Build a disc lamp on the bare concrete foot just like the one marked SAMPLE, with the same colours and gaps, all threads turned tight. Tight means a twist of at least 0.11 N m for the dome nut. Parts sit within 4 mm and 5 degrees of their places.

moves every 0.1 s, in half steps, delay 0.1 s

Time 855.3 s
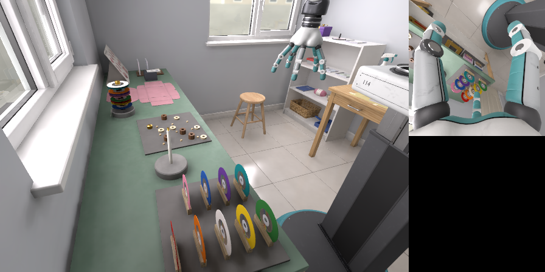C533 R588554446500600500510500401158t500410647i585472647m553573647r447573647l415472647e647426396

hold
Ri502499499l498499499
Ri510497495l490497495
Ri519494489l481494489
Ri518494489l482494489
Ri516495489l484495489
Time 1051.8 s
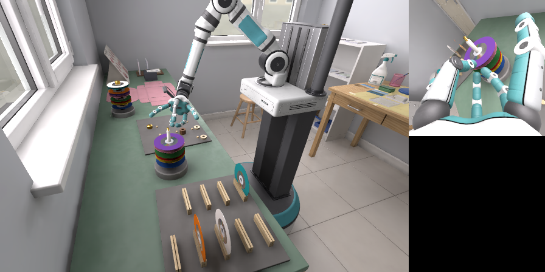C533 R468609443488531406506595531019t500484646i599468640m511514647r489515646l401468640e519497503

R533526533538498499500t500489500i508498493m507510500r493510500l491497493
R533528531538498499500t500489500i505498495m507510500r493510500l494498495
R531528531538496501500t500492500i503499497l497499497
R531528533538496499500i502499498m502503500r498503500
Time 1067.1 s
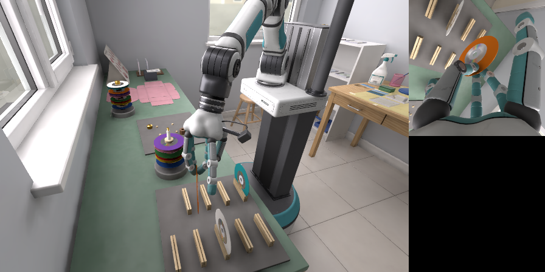C533 R494589347480593468402481507000t500493645i596469642m506505647r495504650l401468640e552497450

R494498565477528488500i499500500l503501502
R494498565477528486500l500500499
R492498565477526486500l501500500
R492498563476526484500t500510495i498501501
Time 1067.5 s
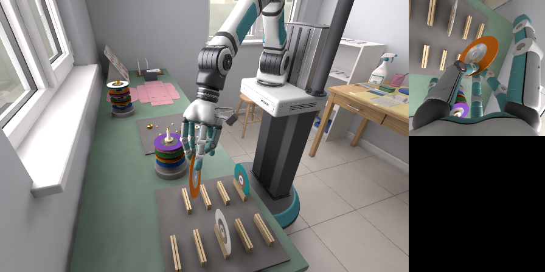C533 R492589359481588456405494530000t500493645i593469643m506505647r495504650l405469642e554487462

R494498563476526484500i497501501l504501502
R494500563478526482500
R494500565478524482500i497501501r511485490l504501502
R494498563476524480500
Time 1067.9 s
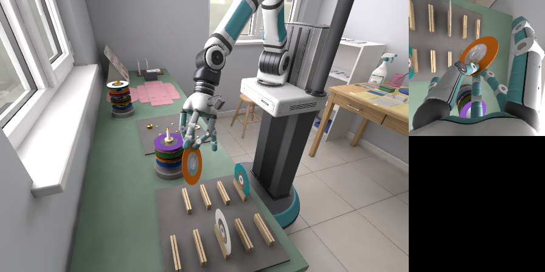C533 R490589372482582445413512547000t500493646i591470644m506506647r495504650l408470644e555481472

R494498563476524480500
R494500563478522478500
R494500563478522478500
R492500563476522478500
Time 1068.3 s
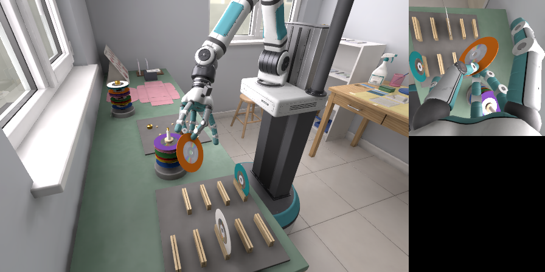C533 R489589385483574435425534557000t500493646i589471645m506505647r495504650l410470645e556478480

R492500563476520476500
R492498563478520476500
R493498561478520474500
R495500561478518474500
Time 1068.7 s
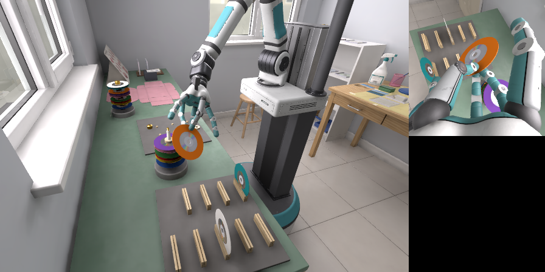C533 R487589398484565425443556560000t500493646i589471645m506505647r495504650l410470645e556476486

R494500563478516474500
R492500563479516472500
R494502563479516470500t500509494r511484489l501501500
R493502561479514472500
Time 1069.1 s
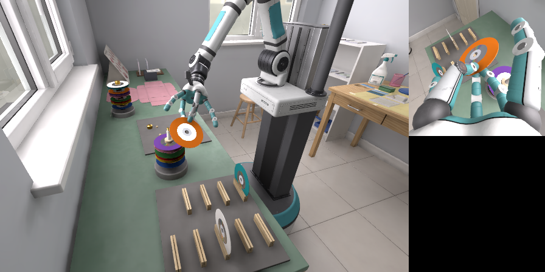C533 R485589411487555417464575556000t500493646i589471645m506505647r495504650l410470645e553476491

R493502561479514472500
R493502561479512472500
R495502557480510474500
R495502551482508476500
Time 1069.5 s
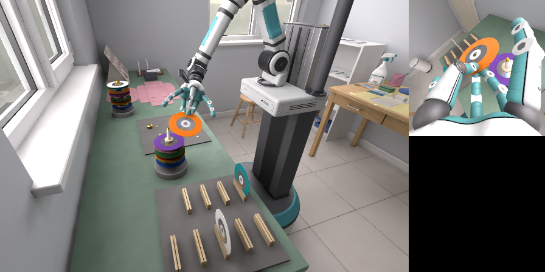C533 R483589423489544411486588545000t500492646i589471645m506505646r495504650l411471645e548478495

R496502541486508479500
R497502532490506483500
R498500522493502489500
R499498516495502492500
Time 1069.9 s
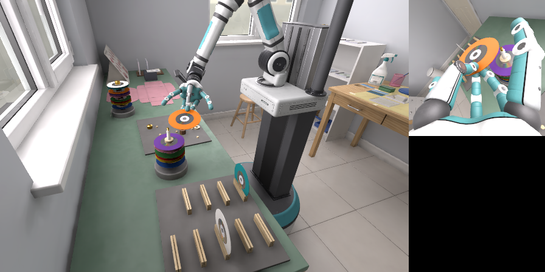C533 R482590431490537408501593537000t500492646i589471645m506505646r495504650l411471645e543480498

hold
R502498504498500500500
hold
hold
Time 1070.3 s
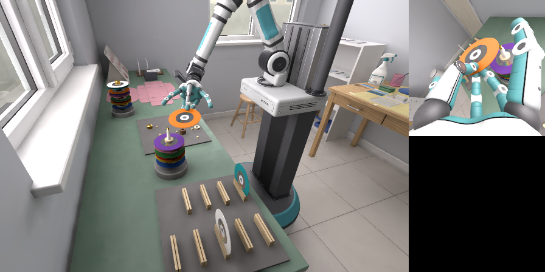C533 R482590433490535407504594535000t500492646i589471645m506505646r495503650l411471645e541480499

hold
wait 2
R472504499502498502500
R441512493504494502500t500509495r511484488
R427518491506490501500
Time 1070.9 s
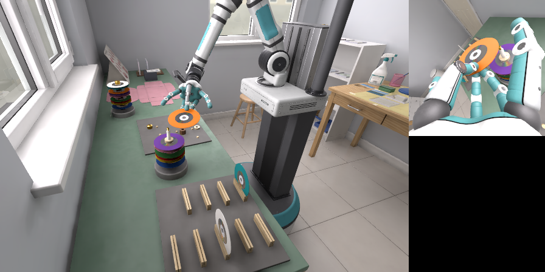C533 R480590432491536407503593536000t500492646i589471645m506505646r495503650l411471645e540481499

R431522492506492503500
R453526494504496504500
R480530498502498502500
R494530501
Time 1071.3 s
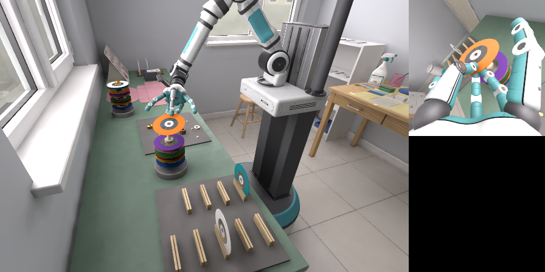C533 R466595430496540408499592540000t500492646i589471645m506505646r495503649l411471645e529488497

R500532502
R502538502
R502544502
R500542502
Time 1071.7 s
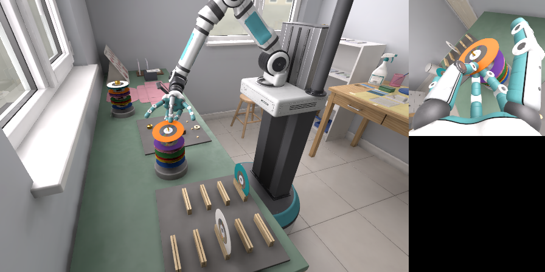C533 R465603430496540408499592540000t500492646i589471645m506505646r495503649l411471645e524493496

R500534502
R502518502
hold
hold
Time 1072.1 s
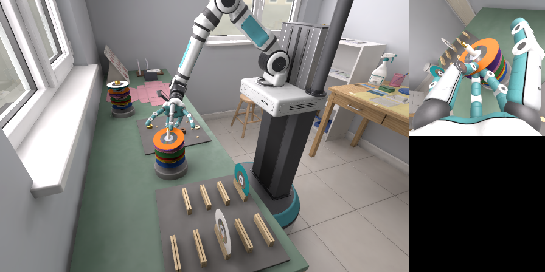C533 R465611430496540408499592540000t500492646i589471645m506505646r495503649l411471645e519497496

hold
Rt500507497m494494495r509488492
R500498500t500502499m498498499r503496498
Rt500500499m500501500r500500499
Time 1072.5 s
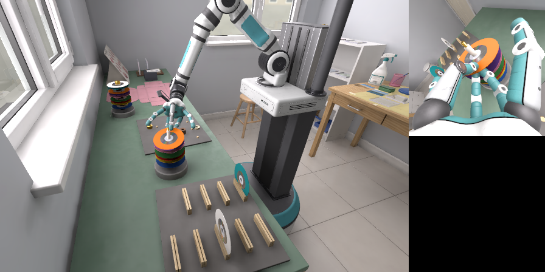C533 R465611430496540408499592540000t500492646i589471645m506505646r495503650l411471645e519497496

R502498504t500499500r499501498
R503494514t500499500m500500499r498502498
R505488530t500499500m501500500
R507478552502500500500t500497499m502502499r499502498
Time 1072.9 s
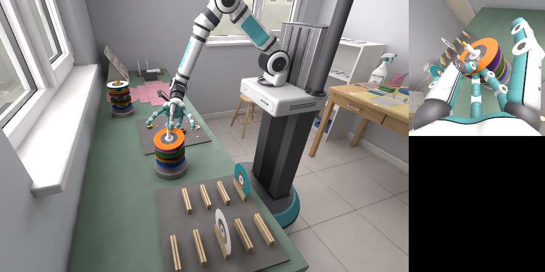C533 R465610431496540408499592540003t500490647i589471645m507507647r493505649l411471645e519497496

R508472568506498499500t500493500i508498496m503505500r497506499l492497496
R508486572516498503500t500490500i515495491m504509500r495510499l487496492
R508508566528498503500t500489501i516495490m505511501r494511500l487496492
R505524556537496505500t500489500i514495490m506511500r494511500l488496492
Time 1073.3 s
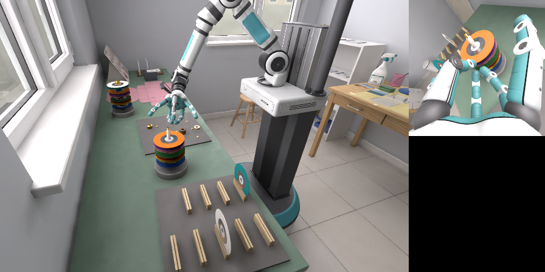C533 R467607444496545411498589545014t500483646i596469641m510511646r490510647l405469642e524492502

R504530550539494505500t500489500i509497493m507510500r494510500l491497494
R506532548539494505500t500489500i506498495m507510500r494510500l493497494
R506530548538496503500t500491500i504499497m506508500r494509500l494498495
R504530546538496503500t500496500r496506500
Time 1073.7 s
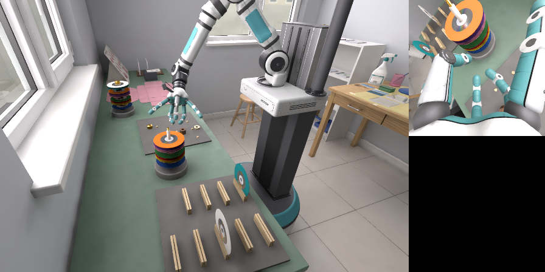C533 R468614455497567426493574567042t500469647i610464631m517523646r483523647l392465633e529488504

R504530546536494503500
R506532546536494503500l499500499
R506532546538494503500
R506532546538494503500
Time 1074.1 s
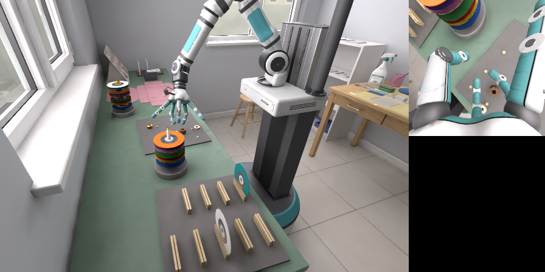C533 R469621466498584446490553584054t500465647i613464629m520528646r479528647l388464630e531486503

R504532546538494503500
R506532546538492501500
R506530544536492501500
R504528542532494501500
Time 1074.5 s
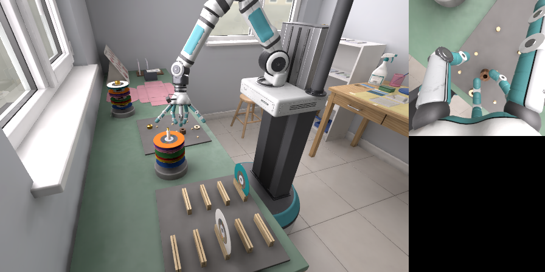C533 R470629476499596471484528595054t500465647i613464629m521528646r479528647l388464629e531487500

R505526536530496499500
R505522530526496500500
R502516524520496500500
R504510518514498499500
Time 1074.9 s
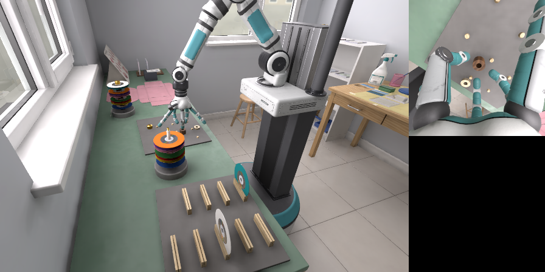C533 R470635484500600493481507598054t500465647i613464629m521528646r479528647l388464629e529489498

R503506512508500499500
R503502506504500500500
hold
hold
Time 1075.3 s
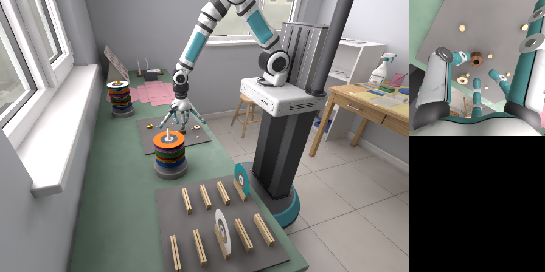C533 R471637487500600499480501598054t500465647i613464629m521528646r479528647l388464629e528490497

R502518502t500502500r501499500
R502536504t500505500m497497500r503496500
R502542504t500508500m495494500r505493500
R502534502t500510500m494492500r506491500
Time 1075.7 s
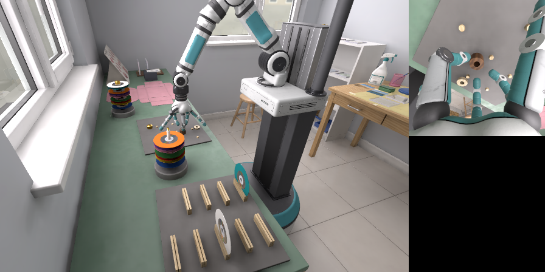C533 R471641487500600500480500598051t500467647i613464629m520528646r480527647l388464629e525492496

R502520502t500505500m494492500r503496500
Rt500505500m498496500r503496500
Rt500501500r501499500
Rt500504498m499498499r503496498l501500501
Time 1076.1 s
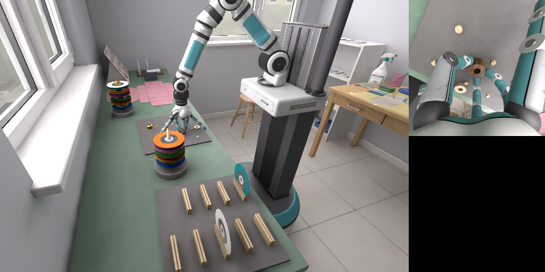C533 R471646487500600500480500598034t500476647i613464629m514520646r485521647l388464629e522495496

Rt500509496i497501503m496494497r505493497l504501504
Rt500513494i494502505m493491495r507490495l506502505
Ri493502506l506502505
R502492500i494502505l506502505
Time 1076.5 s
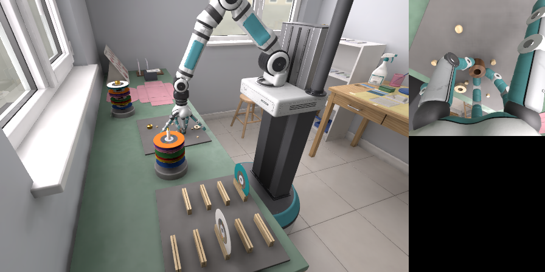C533 R471646487500600500480500598028t500479646i610464632m514518646r487518646l391465632e522495496

R502466500500498500500i494502505l506502505
R502438496t500510495i494502505l506502504
R498416478500492502500i494502504r506492495l506502504
R496410460500484500500i497501502m494493496l507502504
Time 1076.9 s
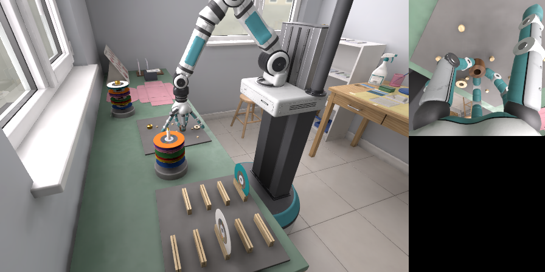C533 R471639487500600500479500598027t500480646i603467638m513518646r487518646l398467638e526491496

R495416440500478500500t500509496i499500501l507502504
R491424426500474500500i497501502l507502504
R491428421500470498500i497501501l506502503
R491430421500470498500i499500501r506493496l505502502
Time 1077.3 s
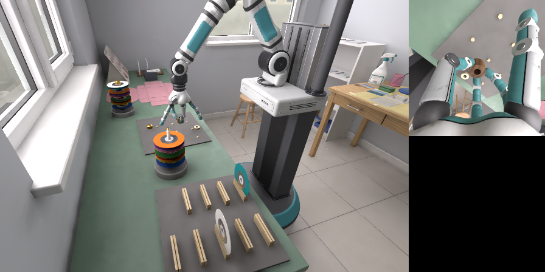C533 R469621475499600500464500593027t500479646i599468641m513518646r487518646l406469643e537484493

R491430421500470500500i498501501
R493430420500470500500
R493430420498470500500i501500499m495494496r505493496
R491432419498470498500t500508496
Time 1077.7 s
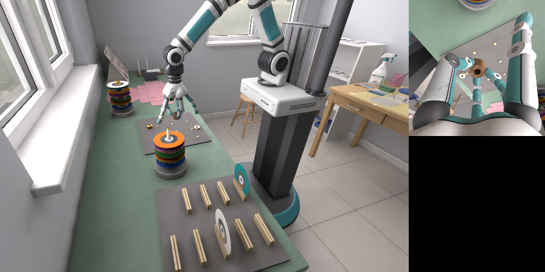C533 R467606457500600501444499583027t500479646i594470644m513518646r487518646l411471645e543481489

R490442415500470498500r505494497
R490454413500468500500m495494497
R491468419498470500500t500509495r505493496
R493480426498472500500
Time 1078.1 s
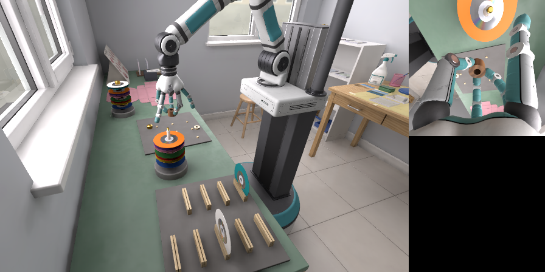C533 R465594438500600501426500568028t500479646i595470644m513518646r487518646l411471645e543482483

R495492440500476500500
R496498452500482500500
R497500466498488500500m494493496r506492496
R498498478498492500500t500510495
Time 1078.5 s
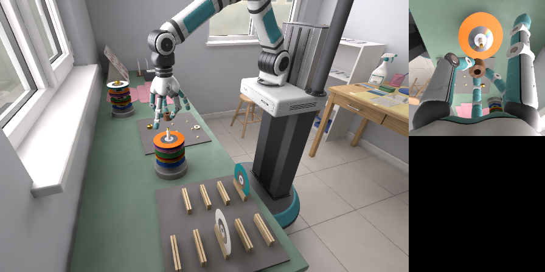C533 R464592424500600501416500554028t500480646i595469643m513518646r487518646l411471645e540486477

R499498490r506492495
R500498500498498500500
hold
hold
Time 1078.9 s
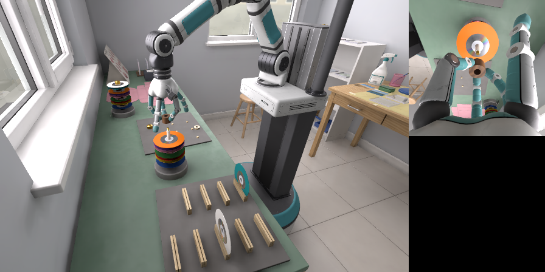C533 R463592421500600500413500550027t500480646i595469643m513518646r487518646l411471645e539487475

R502498502
hold
hold
Rm493492495r507492495
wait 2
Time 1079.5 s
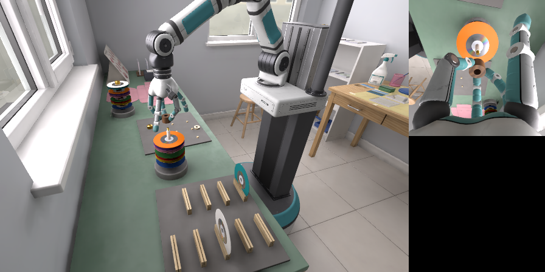C533 R463592421500600500413500550027t500480646i595469643m513518646r487518646l411471645e540487475

R507506487
R512516475500500502500
R510522479
R505522491
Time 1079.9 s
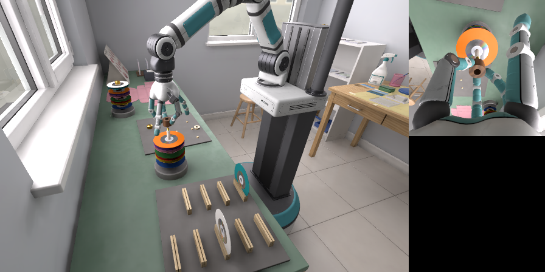C533 R465594417499600500413499550027t500480646i595469643m513518646r487518646l411471645e539488474

R504524500
R502526502
R502536502
R500544502
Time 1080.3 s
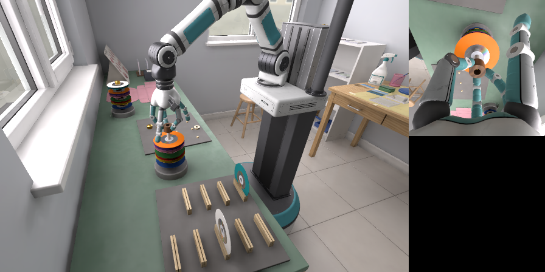C533 R465600417499600500413499550027t500480646i595469643m513518646r487518646l411471645e538490472

R502540502
R502528504
R502512504
hold
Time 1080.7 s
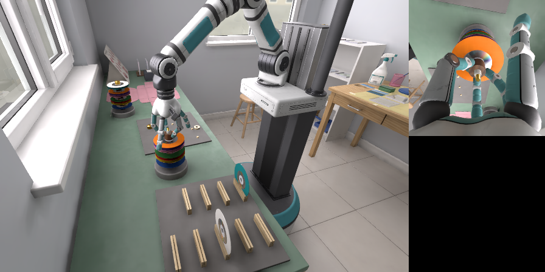C533 R465608417499600500413499550027t500480646i595469643m513518646r487518646l411471645e536492470

R500500502
hold
Rt500507497i504499497m494494497r505494497
Rt500502499i501499499m498498499r502498499
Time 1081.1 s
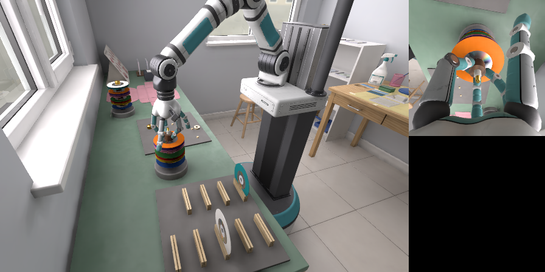C533 R465609417499600500413499550028t500479646i594470644m514518646r487518646l411471645e535493470

Rt500499500i501500500m500501500r500501500
Rm500501500
Rm501501500r500501500
Rt500499500r500501500
Rt500496500i503499498m502503500r498503500l496499498
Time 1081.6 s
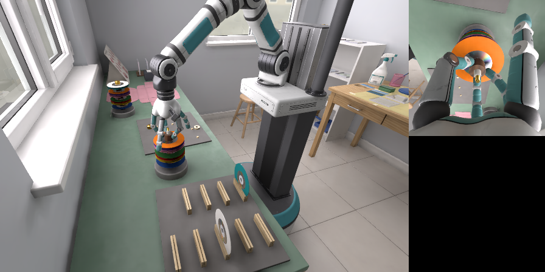C533 R465609417499600500413499550031t500478646i595470643m515519646r487520646l411471645e535493470

Rt500496500i503499498
Ri507498495m501502500l491497495
Rt500498500i510496493r499501500l486495492
R502492502i512496491l486495491
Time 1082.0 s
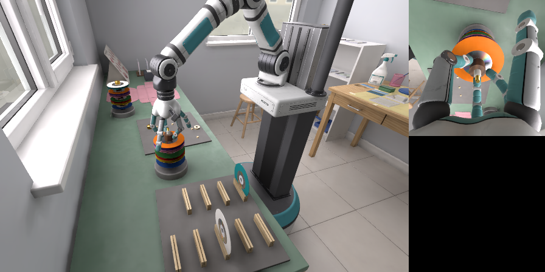C533 R465609417499600500413499550038t500474646i600468640m516522646r485522646l405469642e535493470

R502468502m500501500r499500500l489496492
R504442502i506498494l492497493
R522436494498494502500l494498495
R543448484498486504500i504499496
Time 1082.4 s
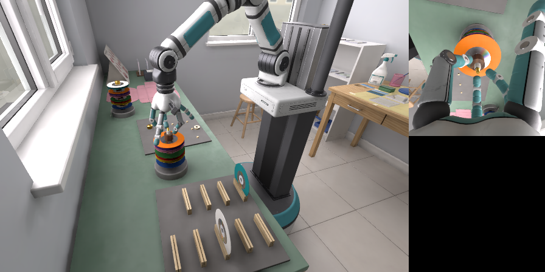C533 R465601416499600499413499550039t500473646i609465633m516522646r484522646l391464632e537490471

R568476472497478506500i504499496l498499498
R587504464497472508500i506498494
R595518461495468509500i504498496
R595522461495468509500
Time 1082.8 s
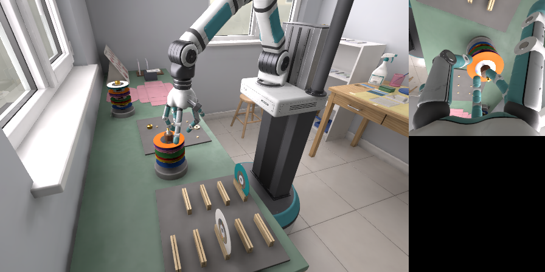C533 R481598409494600497406495534039t500473646i609465633m516523646r484522646l388463629e547484473

R595524461497470508500i504499496l499500500
R595528461497470508500
R593530460497470508500
R593530462497470508500
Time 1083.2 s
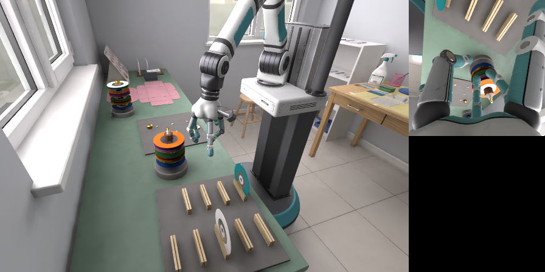C533 R501604400488599492401489512039t500473646i610465632m516523646r484522646l387463629e556481472

R591530462497470510500
R589528464497472510500
R579526467497476508500
R570522472499478508500
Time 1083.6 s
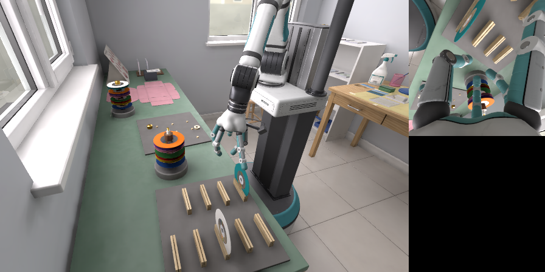C533 R520610391483598488402481491039t500473646i610465632m516523646r484522646l387463629e563481468

R558520479499480506500
R547514482498484504500
R531510487498490504500
R522506494500494502500
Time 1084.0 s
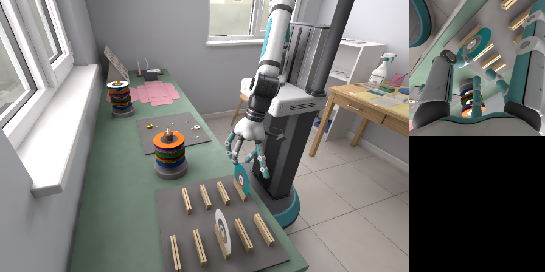C533 R531614386480597485405477478039t500473646i610465632m516523646r484522646l387463629e567482465

R512502499
hold
hold
hold
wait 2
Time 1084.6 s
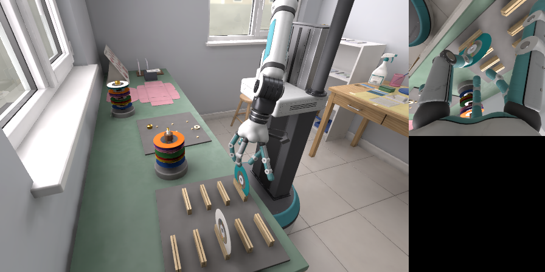C533 R533615385480597484406476476039t500473646i610465632m516523646r484522646l387463629e568482464

R498498502
hold
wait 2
R500514502t500502500i503499497m498498500r502498500
R500528502t500504500m498496500r503496500
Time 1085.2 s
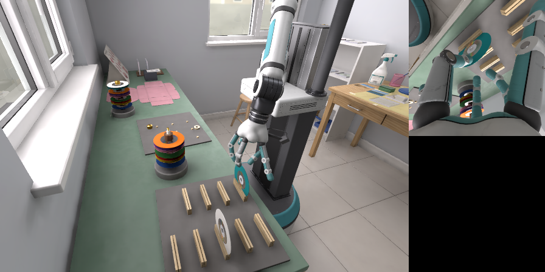C533 R533615385480597484406476476039t500473646i610465632m516523646r484522646l387463629e568482464

R498534502500498502500m498496500
R498528502t500504500m498496500r503496500
R500516504t500504500m497496500r503496500
Rr503496500
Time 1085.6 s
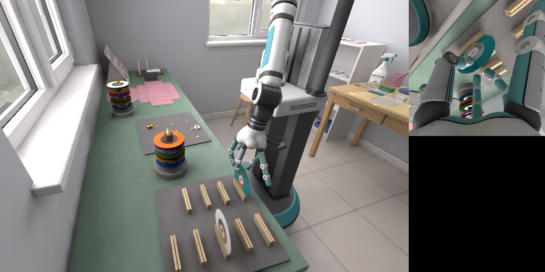C533 R532622385479597485406476476030t500477646i610465632m514519646r487518646l387463629e567485460

Rt500504501m497496500r503496500
Rt500504501m497496500r503496500
Rt500504500m497496500r503496500
Rt500506500m497496500r503496500
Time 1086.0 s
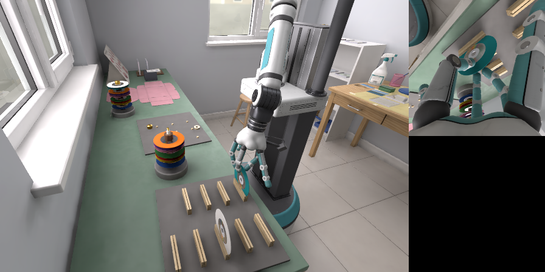C533 R532623386479597484406476476020t500482647i610465632m511515647r490514647l387463629e567485459

Rt500505500m497496500r503495500
Rt500505500m497496500r503495500
Rt500506500m496496500r503495500
Rt500506500m496495500r505494502
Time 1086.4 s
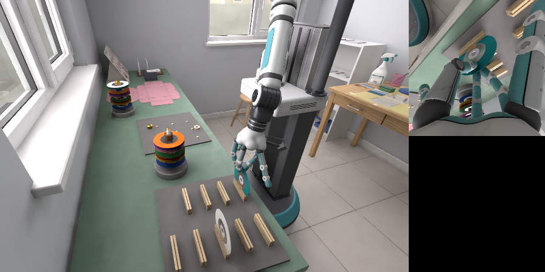C533 R532623385479597484406476476008t500488647i610465632m508510647r493509647l387463629e567485459

Rt500506500m495494501r505495501
Rt500503498m495494500r505494498
Rt500507495i501499499m495494494r507492492l503501503
R500494502t500511492i498500502m492491490r509489489l506502505
